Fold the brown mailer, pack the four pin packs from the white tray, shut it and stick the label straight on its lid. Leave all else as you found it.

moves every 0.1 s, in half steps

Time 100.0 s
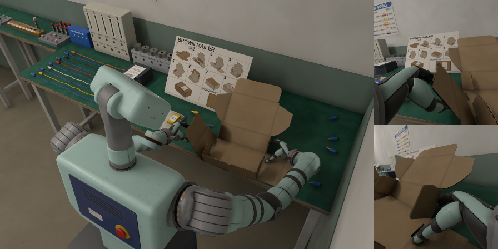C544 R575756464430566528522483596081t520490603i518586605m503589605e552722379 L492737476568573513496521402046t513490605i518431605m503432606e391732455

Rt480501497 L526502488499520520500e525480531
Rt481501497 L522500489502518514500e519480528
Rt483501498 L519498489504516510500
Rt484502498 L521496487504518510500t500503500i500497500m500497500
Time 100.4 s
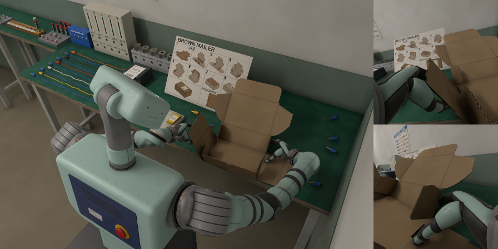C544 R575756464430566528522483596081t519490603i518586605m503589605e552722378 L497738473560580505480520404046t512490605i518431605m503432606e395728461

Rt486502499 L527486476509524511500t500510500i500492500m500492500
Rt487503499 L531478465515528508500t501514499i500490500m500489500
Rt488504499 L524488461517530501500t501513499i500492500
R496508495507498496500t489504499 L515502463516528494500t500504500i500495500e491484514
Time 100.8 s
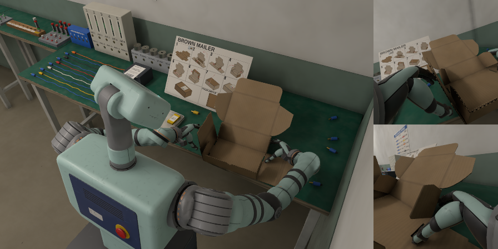C544 R575756464430566528522483596081t521490603i518586605m503589605e552722378 L502736466556583501460528413068t513502604i518421605m503422606e399725465

R493502492518498493500t490504500 L509510465518514490500t500499500e492502497
R492498491525498489500 L507512465516500488500e500526473
R492498491529496488500t490504500 L511510464512488489500
R489500491532496488500t490503500 L516508467508478491500t500497500i500502500m500502500
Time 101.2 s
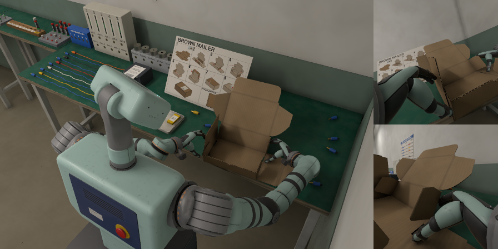C544 R575755463433566535519469593081t522493603i517587605m503589605e550725376 L505738459562578510461542418070t513501604i517418605m503420606e400730459

R489500491532496485500i501502499 L520504483508476493500t500496501m500501500
R489500491532496485500i501503499 L521502500507482496500t500492501i500505501m500502500
R486502493532496488500 L522500513507494499500t500488500i501508501m500503499
R486502493529498488500 L520500520507504502500t500488500i501508501m500504500
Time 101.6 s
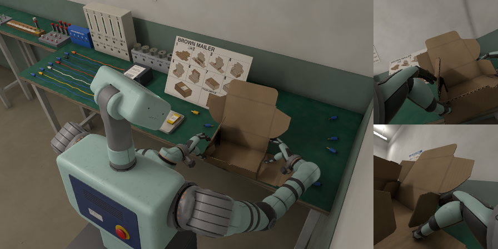C544 R574753461438563547512449585079t523497604i515588605m503589605e547728374 L509739458563575522473547416062t512497605i516422606m503423605e406735452

R488506495521500490500i503503499 L512500516t501488500i501507501m500504500
Lt502488500i501507500m500504500
R490508501509498498500 L504500505500502500500t502488500
Lt502488499i501506500m500502500
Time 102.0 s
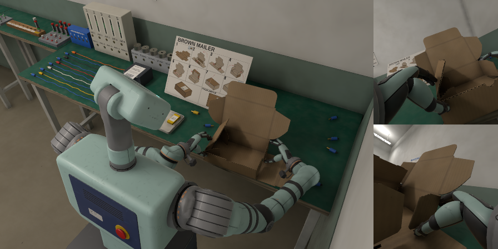C544 R574752461440561551511443582076t524500604i514588604m503589605e546729373 L510739459563574522471549418054t511493605i516425606m504427605e407734454

Ri505502500 Lt502491499i502505500
Ri506502500 Lt501494500i502503500m500499500
Lt501497500i502501500
Ri506501500 Lt501498500m500498500
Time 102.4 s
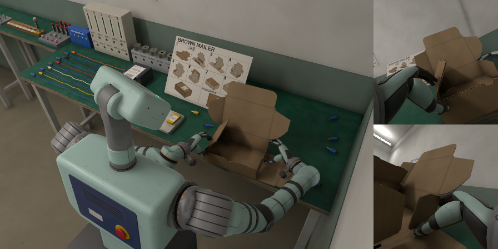C544 R574752460439561551511443581076t524500604i515589604m503589605e546729373 L510739460563574522471549418054t512493605i516425605m504427605e407734454

Ri507501500 Lt501499500i502500500m500498500
Lt501499500i502499500
Ri507500500
Lt501499500m500499500
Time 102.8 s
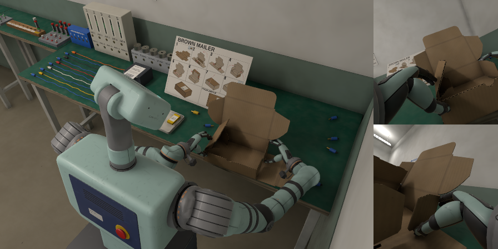C544 R574752461439561551511443581076t524500604i518589604m503589605e546729373 L510739460563574522471549418057t512494604i516424605m504426605e407734454

Li502500500
Lt501500500
R490508504
hold
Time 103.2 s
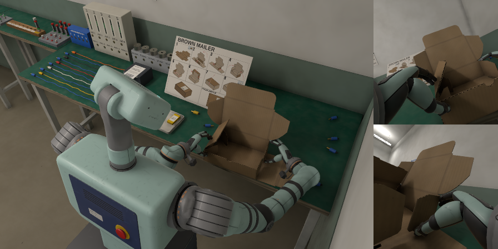C544 R574752461439561551511443581076t524500604i520589604m503589605e546729373 L510739460563574522471549418058t512495604i516423605m504425605e407734454

Ri503500500
Ri502500500 Li502500501
hold
hold
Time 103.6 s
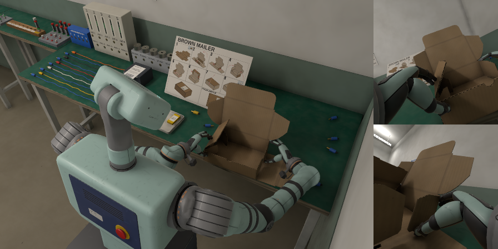C544 R574752461439561551511443581076t524500604i519588604m503589605e546729374 L510739460563574522471549418059t512495604i516422605m504425605e407734454

Ri502500500 Li501502500
Ri501500500 Lt501497500i501503500m500501500
Lt501496500i501504500
Lt500497500
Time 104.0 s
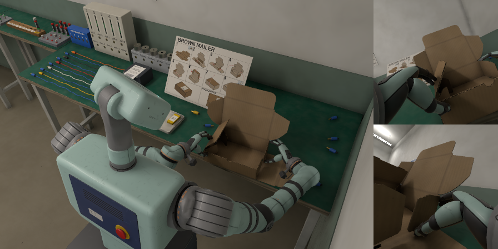C544 R574752461440561551511442581076t524499604i518588604m503589605e546729374 L510739460563574522471549418058t512494604i516422605m504426605e407734454

hold
Lt500498500
Ri501500499 Li501503500
Ri501499500 Lt500499500
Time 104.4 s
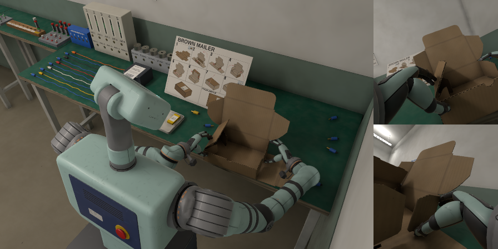C544 R574752461440561551510442581076t523499604i518587604m503589605e546729374 L510739460563574522471549418058t512494604i516422605m504426605e407734454

Ri501499500
Ri501498501
Ri501496501
Ri501495501
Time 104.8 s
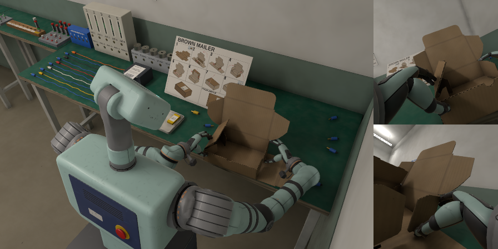C544 R574752461440561551510442581076t523499604i518586605m503589605e546729374 L510739460563574522471549418058t512494604i516422605m504426605e407734454

Ri501494502
Ri501494502
Ri501493502
Ri501492502
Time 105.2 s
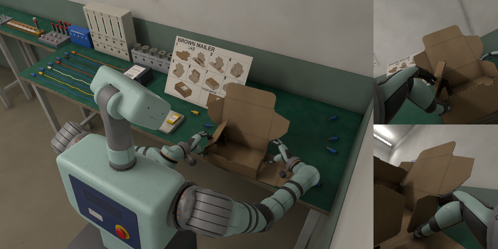C544 R574752461440561551511442581076t523498604i518584605m503589605e546729374 L510739460563574522471549418058t512494604i516422605m504426605e407734454

hold
Ri501492501
hold
Ri501492501
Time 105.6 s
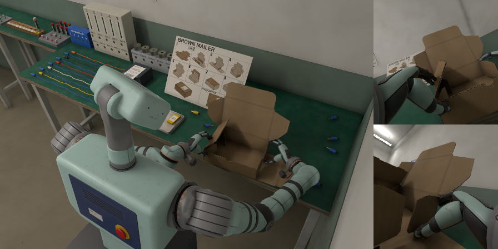C544 R574752461440561551511442581075t523497603i517581605m503589605e546729374 L510739460563574522471549418058t512494604i516422605m504426605e407734454

Ri501492502
Ri501491502
hold
Ri501491501
hold
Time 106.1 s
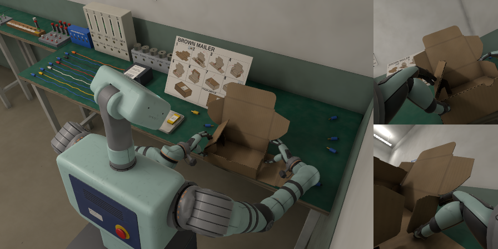C544 R574752461440561551511442581075t523497603i517580606m503589605e546729374 L510739460563574522471549418058t512494604i516422605m504426605e407734454

hold
Ri502492502
hold
Ri502492502
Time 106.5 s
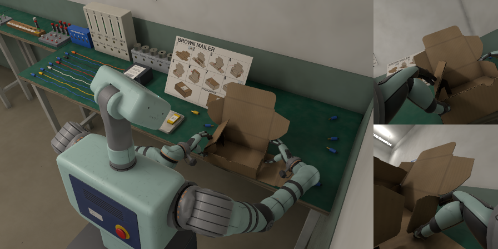C544 R574752461440561551511442581075t523497603i517581606m503589605e546729374 L510739460563574522471549418058t512494604i516422605m504426605e407734454

Rt489498500i502492501
hold
hold
Rt490498499
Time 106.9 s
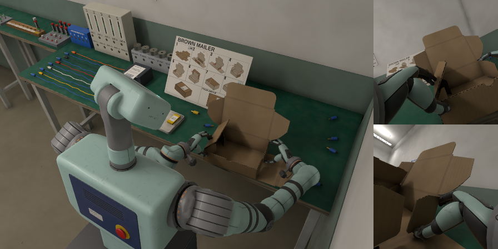C544 R574752461440561551511442581074t523498604i517580606m503589605e546729374 L510739460563574522471549418058t512494604i516422604m504426605e407734454

Rt491497499
Rt488498499
Rt490497499
Rt489498500
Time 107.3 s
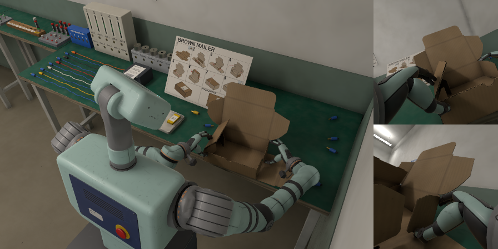C544 R574752461440561551511442581074t523498603i517580606m503589605e546729374 L510739460563574522471549418058t512494604i516422604m504426605e407734454

Rt488498500
hold
Rt487498500
hold
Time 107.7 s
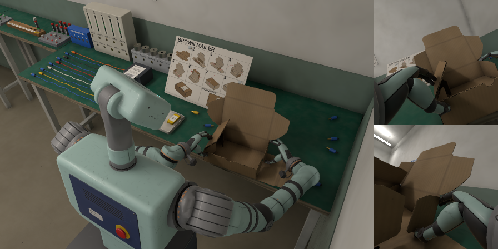C544 R574752461440561552511442581074t522498603i517580606m503589605e546729374 L510739460563574522471549418058t512494604i516422604m504426605e407734454

Rt486498500
hold
Rt485498500
Rt486502501i502489502m500496500 L503500500497502503500t501497500i501504501
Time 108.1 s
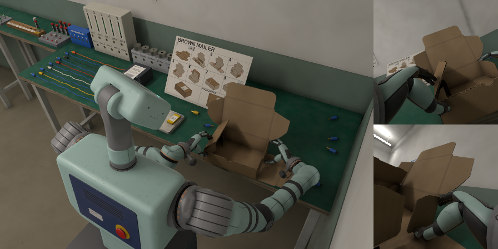C544 R574752461440561551511442581074t522498603i517580606m503589605e546729374 L510739460563574522471549418058t512494604i516422604m504426605e407734454

Rt485502501 L508502503495508510500t501492500i501507501m500502500e507484523
Ri502490502 L515506505492516515500
Rt484500500i502490502 L517508507487520519500i501506501m500503500
Rt483499499i502491502 L514512507484522522500t501493500
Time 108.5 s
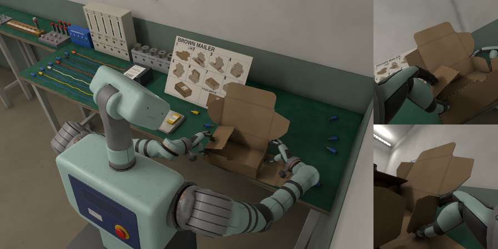C544 R573752461440561552511442581070t520501605i517582606m503585605e546729374 L512740460556582510457540419052t512492604i517429606m503427604e408730459

Rt483499499 L512518505486522523500
Rt483499499i503490502 L512520505487520525500t501491500i500503500m500504501
Rt483499499i504490502 L510526505489514520500
Ri504491502 L508532503492508515500t500490499i500504499m499507502
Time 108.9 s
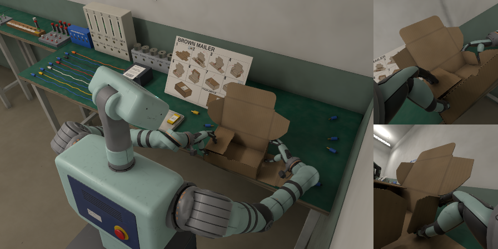C544 R573752461440560552512442581069t519502605i516583606m503585605e546729374 L513740460545589501443530423050t513490605i517432606m504424601e411724466

Rt483498498i505491502 L508532503492504512500t500488499i500504499m499508503
Rt483498498 Lt500487499i500505500m499509504
Rt482498498 Lt500486498i500506500m499510504
Rt482498498i506491502 Lt500485498
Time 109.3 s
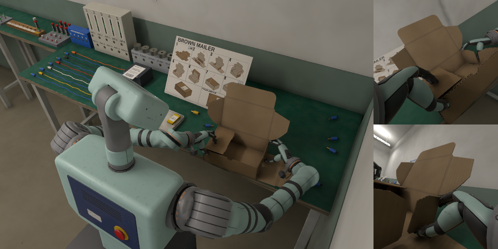C544 R573752461440560552512442581069t518503605i516584606m503585605e546729374 L513740460544590501442529424048t514489605i517432606m504425601e411723466

Rt482498498 Lt500484497i500507499m499510503
Rt481498498 Lt500483497i500508499m499511503
hold
Rt481497498i506492502
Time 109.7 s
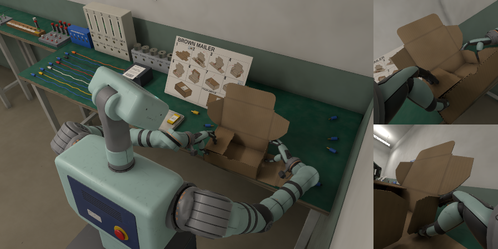C544 R573752461440560552512442581067t517504606i517583606m503585605e546729374 L513741460544590501442529424045t514487604i518434605m504425601e411723466

Rt481497497 Lt499486498i500505500
Rt480496497i506492502 Lt499487499i500504500m500510504
Ri506492502 L507526502491502502500t499488499i500503500m500509504e498496504
Rt481495496 L503514503496498495500t499493499i500501500
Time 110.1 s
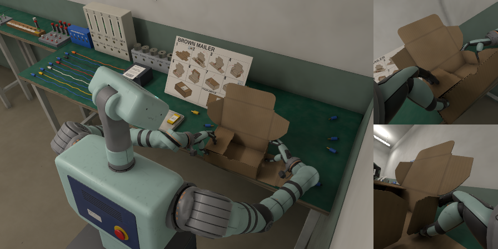C544 R573752461439560552512442581066t515505606i518584606m503585605e546729374 L513740460546589502443531424044t514487605i518436605m504425602e411723467

Rt492494499i502501500 L500504503501496492500t499500500i500497500m499507504
R494512500t496500499i499499500m500497500 L501498502504492489500t498503500i500495500m499506502
Rt497506500i497496501m500495501 L500494500503492492500t499505500
R496508501t497511500i498491502m500493501 L498494501502496496500t499504500m500504500
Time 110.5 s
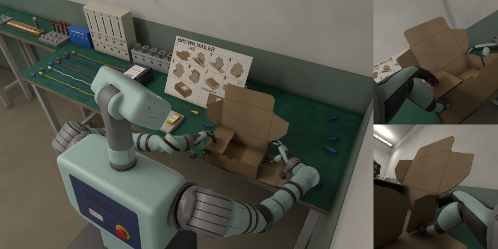C544 R574753461440561552510442581057t518512605i518582607m503581606e546730373 L513739460552585508450538423048t513490604i518432605m504429605e410726464

Rt496504500i499495501m500497500 Li500499500
Rt496502499i500494500m500495500 L497500500m500504500
Ri500495498m500494499
Rt497498499i500498498 Lt500499500m499504500
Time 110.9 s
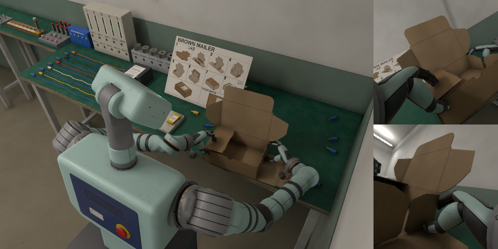C544 R573753461440561552510441580045t515516605i517573607m503574605e545730374 L513739461552585508450538423049t512492605i518431605m504430605e409726463

Rt498497500 Lt500497500i500502500m499502500
Rt498498500i501500499m500497500 Lt501492500i500505500m500503500
Rm500497500 Lt501487499i500508499m500505499
hold
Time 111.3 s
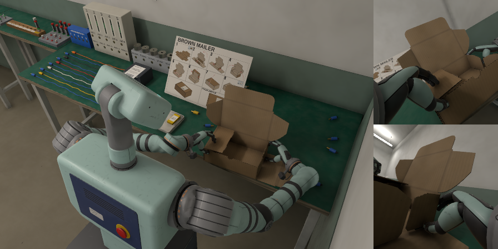C544 R573753461440561552510441580043t514516604i517573606m503571605e545730374 L513739460552585508450538423041t513487605i518437605m504430605e409726463

Rt498497500 Lt500492499m500506499
Lt500494499i500501500m500506500
R497502497 L500502500497504503500t500497500i500499501m500505500
R497506497 L502504499498510507500t500498500i500498501m500504500
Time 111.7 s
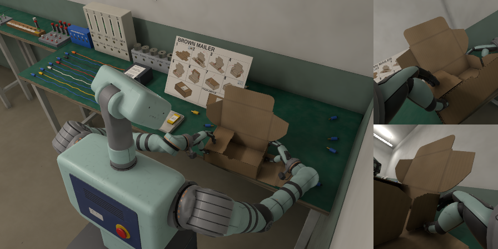C544 R573754461440561552510441580042t515517604i518573606m503570605e545730374 L513739460551586506447537424040t513487604i518438605m504431605e409726464

R497508500 L506504498499516508500t500499500
R497506500 L506504498499518508500i500498500
L506506498498518510500t499500500e504470529
Ri500499500 L507508499496516514500t500499500i499500500m500503500
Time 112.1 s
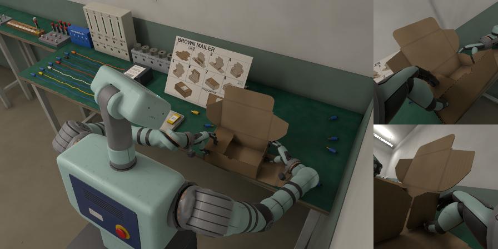C544 R573754461440561552510441580041t516519604i518574606m503570605e546729374 L514741459545589500435533431040t513487604i518436605m504433605e410721469

Rt497494501 L507506499495514515500
L507506499495514515500
L506510500495510518500i501500500
L506514500493504522500
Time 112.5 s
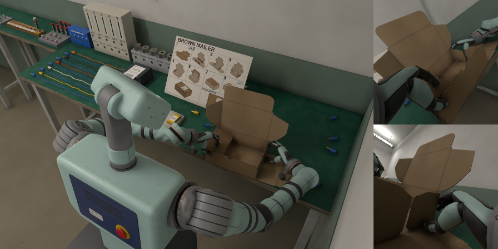C544 R573754461440561552510441580040t516519604i518574605m503570605e546730374 L516742459533594494426522436039t513487604i518437605m504433604e413715473

L504518502490496522500
L503518503490490519500
Rt497492501i500501500m500502501 L500514503493490514500t499500500
Rt496480501i500507500m500510500 L498506501495494507500
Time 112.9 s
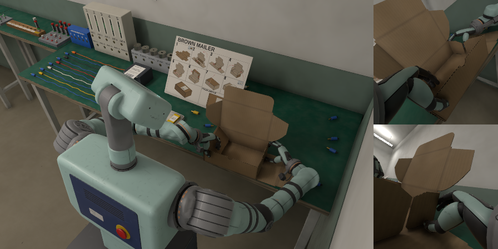C544 R574754461440561552510441580041t516519604i518574606m503572606e546730374 L516745459522597490428509431039t513487605i518437605m504434605e419714473

L497502503
Rt496488501i500495500m500497500
Rt495481499i500498500m500499500
Rt495473498i500503500m500503500 Lt500499500
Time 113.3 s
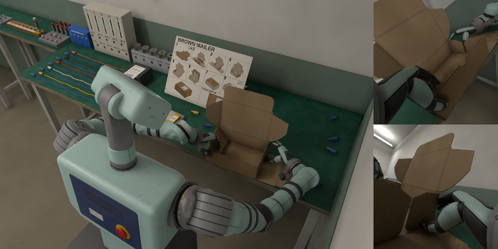C544 R574754461440561552510441580045t516518604i518575606m503575605e546729374 L516746459522597489428509431039t513487605i518437605m504434605e419714473

Rt494470497
Rt494466496
Rt493464494
Rt493462492
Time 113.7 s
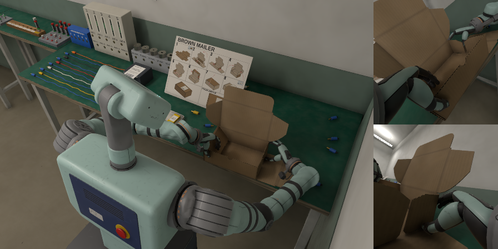C544 R574753461440560553510440580054t516514606i518580606m503580605e546729374 L516746459522597489428509431039t513487605i518437605m504434605e419714473

Rt492460490 L498500501500498497500t499500500m499500500
Rt491458488 L494502502504496489500t499502500i500497500m499498500
Rt490458487 L493502504505494485500t499506500i500492500m499494500
Lt500508500i500489500m499492500
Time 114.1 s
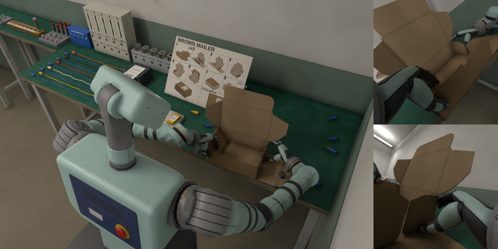C544 R574753462440560553510440580057t517511606i518580606m503580605e546729374 L515746460529595492431515429044t513489605i518434605m504432605e416716472

Rt489459486 Lm499493500
R502498499500500500500t489459486 L502498499500500500500t500504500m499494501
Rt488459486
Lm498497501
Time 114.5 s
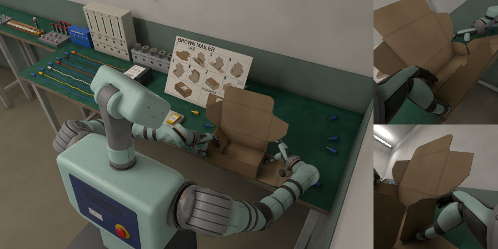C544 R574751462440560553511441580071t519497605i518580606m503580605e546729374 L515746460530595492431516429058t513496605i518426605m504424606e416716472

Rt486474488
Rt485475488 Lm498499500
Rt483476488 Lm498500500
R499512493t483476489
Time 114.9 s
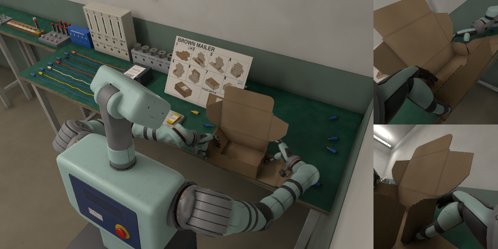C544 R574751462440560553511441580071t519497605i518580606m503580605e546729374 L515746460530595492431516430059t512496605i518425605m503424606e416716472

R495526488500498497500t482478489i500501499 L500500500
R493538482500496494500t482479489 L498502501503498497500t500502500i500497500m499498499
R491538487t479479490 L495502504506500492500
R490534495t478475489 L491502505508504488500t500502500
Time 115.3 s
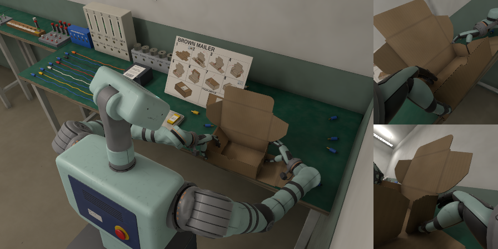C544 R574752460440561552510441580060t521508607i518581605m503580605e546729374 L515746460533594494431520430062t512497605i518423605m503422605e414717471

Rt476473489 L490502506506508489500
Rt474473489i500499501 L490502506503512495500t500501500
Rt473474489 L488500508502518499500
Rt472476490 L489500509501526502500m498503500
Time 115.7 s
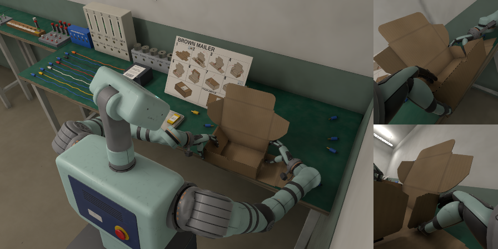C544 R574753459439561551510442581060t521509605i517583605m503580605e547729374 L512746460537593493424526440065t512499605i518423605m504419605e408715473

Rt476475491 L492500509507528505500
Rt470477490i501497500 L494500511508528506500t500499500i500503500m499504501
Rt472479491i501497500 L498500513509530508500t500497500m500502500e497450530
Rt473480492i501497501 L500498516511532506500t501486500i499509500m500506500e504444529
